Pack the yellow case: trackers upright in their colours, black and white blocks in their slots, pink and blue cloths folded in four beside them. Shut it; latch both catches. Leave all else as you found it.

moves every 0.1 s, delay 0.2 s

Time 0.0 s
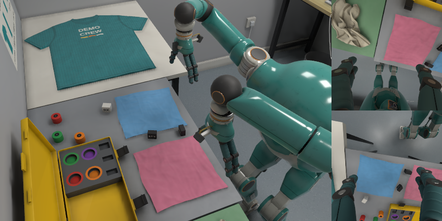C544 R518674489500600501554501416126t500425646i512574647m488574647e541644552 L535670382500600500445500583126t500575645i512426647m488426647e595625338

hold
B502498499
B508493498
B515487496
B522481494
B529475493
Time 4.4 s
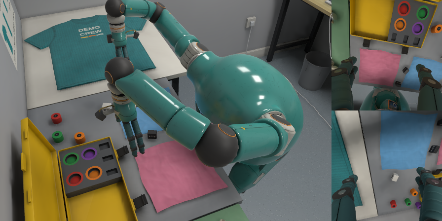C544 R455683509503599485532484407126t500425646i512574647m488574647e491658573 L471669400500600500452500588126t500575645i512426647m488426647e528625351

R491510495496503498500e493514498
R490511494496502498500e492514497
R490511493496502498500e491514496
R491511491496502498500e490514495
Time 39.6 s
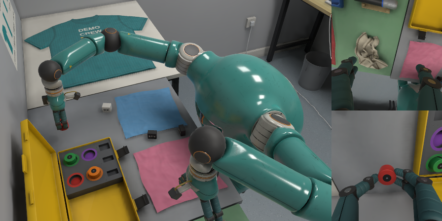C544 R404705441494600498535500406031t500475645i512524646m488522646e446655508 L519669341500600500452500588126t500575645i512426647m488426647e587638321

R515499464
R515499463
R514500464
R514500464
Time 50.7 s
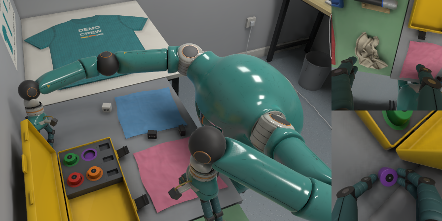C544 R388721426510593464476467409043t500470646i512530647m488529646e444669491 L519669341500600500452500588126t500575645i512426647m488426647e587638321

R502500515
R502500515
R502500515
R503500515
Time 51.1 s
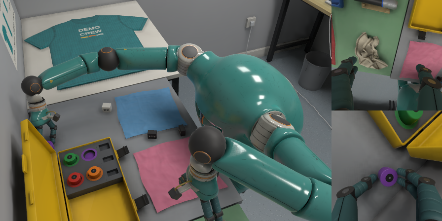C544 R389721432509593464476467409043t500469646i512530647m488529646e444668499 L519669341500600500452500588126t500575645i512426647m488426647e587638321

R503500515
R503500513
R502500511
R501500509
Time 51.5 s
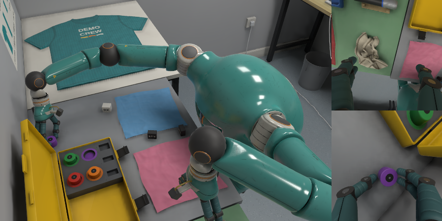C544 R390721438510593464476467409043t500469646i512530647m488529646e444668507 L519669341500600500452500588126t500575645i512426647m488426647e587638321

R501500505
R500500503
hold
hold
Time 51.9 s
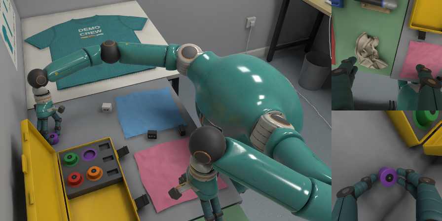C544 R391721441510593464476467409043t500469646i512530647m488529646e444668509 L520669341500600500452500588126t500575645i512426647m488426647e587638321

hold
Rt500495500i500505499m500506500
Rt500494500
hold
Rt500496500
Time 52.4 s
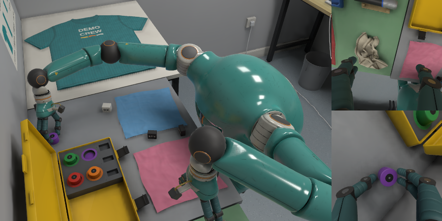C544 R391721441510593464476467409049t500467645i512533647m488533646e444668509 L520669341500600500452500588126t500575645i512426647m488426647e587638321

Rt500496500i500501500
R500501500
R500501500500499501500t500496500
R500501500501498501500
R500501500502497502500
R500500499504494503500
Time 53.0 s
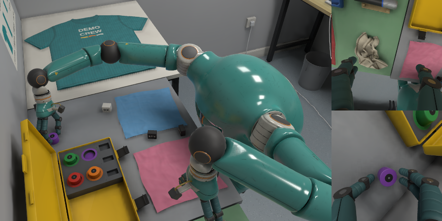C544 R391721441509593464477467409054t500464645i512534646m488535646e444668509 L520669341500600500452500588126t500575645i512426647m488426647e587638321

R500500499506492504500t500498501
R500500499507490505500
R500499499507489506500t500501500
R500499499507489506500t500502500
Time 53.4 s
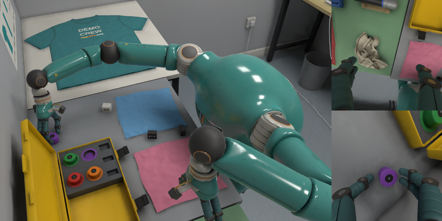C544 R391721441508596472488473405056t500461646i512534646m488535646e444666506 L519669341500600500452500588126t500575645i512426647m488426647e587638321

R500499499507489506500t500502500
R500499498507489506500t500502500
R500499498508489506500
R500499499508489505500
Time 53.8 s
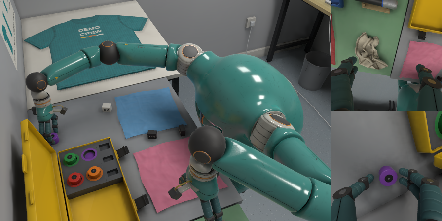C544 R391721441503598483506483402055t500463646i512534646m488535646e444665502 L519669341500600500452500588126t500575645i512426647m488426647e587638321

R500499499507490505500
R500500499506492505500
R501499499505493504500
R501500500503495502500
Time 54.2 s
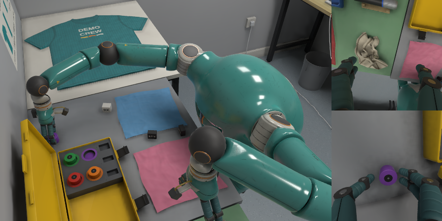C544 R390720441497600494523495403054t500464646i512534646m488535646e444663500 L519669341500600500452500588126t500575645i512426647m488426647e587638321

R500500500502498501500
hold
hold
Rt500505500i500495500m500495500
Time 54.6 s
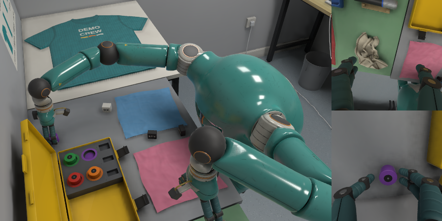C544 R391720441494600498529500404054t500464646i512534646m488535646e444663499 L519669341500600500452500588126t500575645i512426647m488426647e587638321

hold
Rt500505500
Rt500505500i500495500m500496500
Rt500505500m500496500
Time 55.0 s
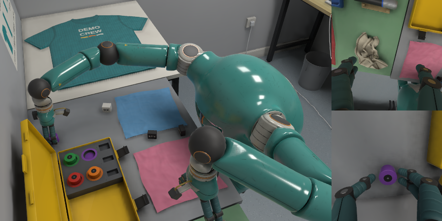C544 R391720441494600498528500404046t500468646i512531646m488531646e444663499 L519669341500600500452500588126t500575645i512426647m488426647e587638321

Rt500505500i500496500m500496500
Rt500505500i500496500m500496500
Rt500505500i500496500m500496500
Rt500501499i500501500m500496500
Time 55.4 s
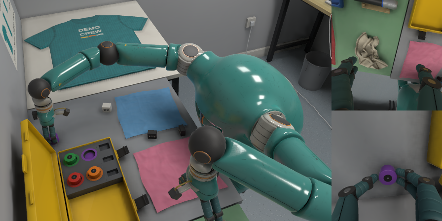C544 R391720441494600498528500404036t500473646i512526646m488527646e444663499 L519669341500600500452500588126t500575645i512426647m488426647e587638321

Rt500503499i500498500m500499500
Rt500509497i500494498m500495498
Rt500513496i500491498m500493498
hold
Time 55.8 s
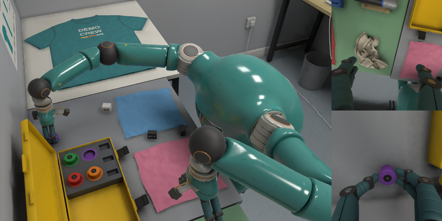C544 R391720441494600498528500404034t500475645i512526647m488526647e444663499 L519669341500600500452500588126t500575645i512426647m488426647e587638321

Rt500510497m500493498
Rm500492498
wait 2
R501498500
R502495501
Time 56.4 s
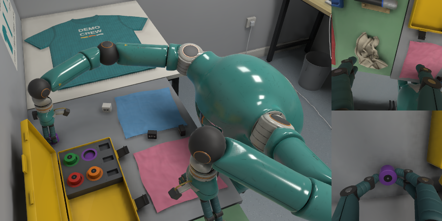C544 R391720441494600498528500404032t500476645i512525646m488525646e444663499 L519669341500600500452500588126t500575645i512426647m488426647e587638321

R504490502
R506486502
R510483501
R514483500
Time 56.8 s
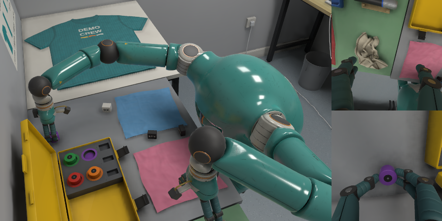C544 R392716441494600498528500404032t500476645i512525646m488525646e444661501 L519669341500600500452500588126t500575645i512426647m488426647e587638321

R520484499
R526485497
R532487495
R535489493
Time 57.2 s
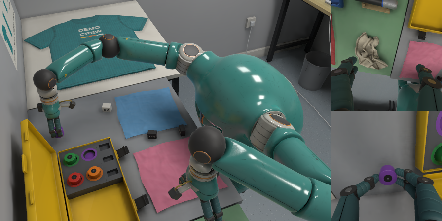C544 R401709441493600498528500404032t500476645i512525646m488525646e445657506 L519669341500600500452500588126t500575645i512426647m488426647e587638321

R534492489500499499500e502492504
R533494484500498499500t500511497i500491498e501493497
R530497478500498500500m500491498e500495490
R528499474500497500500
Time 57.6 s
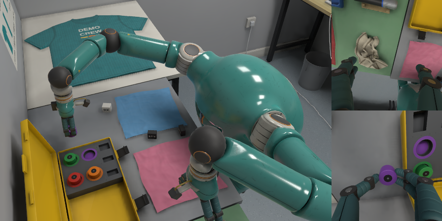C544 R416705436493600498530500405032t500476645i512525646m488525646e446654508 L520670341500600500452500588126t500575645i512426647m488426647e587638321

R525500472500497499500i500490498
R523503472500497499500
R518505476
R513506481500498500500
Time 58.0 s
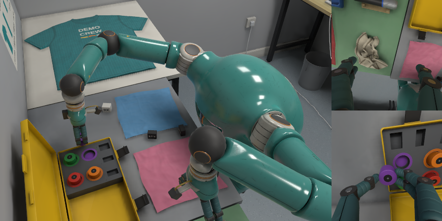C544 R427706425493600498534500406032t500476645i512525647m488525646e445653500 L519669341500600500452500588126t500575645i512426647m488426647e587638321

R508507487
R504507492t500512496i500490497
R502506496
R500504498499500500500t500513496m500491498
